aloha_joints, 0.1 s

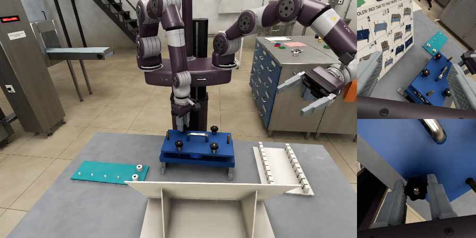R joints -34 21 47 100 -1 11 161, 316 -15 146, 1 0 -100, 81 -58 0, 32. L joints 41 52 7 69 -123 -93 -115, 513 329 372, 27 -88 -40, -87 -40 29, 94. Torso joints 848. Base. Camera 1075 39 651, -85 -8 -52, -7 100 -4
[0.708, 0.907, 0.118, 1.203, -2.145, -1.615, -2.010, 1.00, -0.601, 0.361, 0.820, 1.753, -0.018, 0.201, 2.809, 0.34, 0.848, 0.000, 0.000, 0.000]

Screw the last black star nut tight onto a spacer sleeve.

[0.707, 0.907, 0.118, 1.202, -2.145, -1.615, -2.009, 0.99, -0.600, 0.365, 0.814, 1.755, -0.004, 0.201, 2.262, 0.42, 0.848, 0.000, 0.000, 0.000]
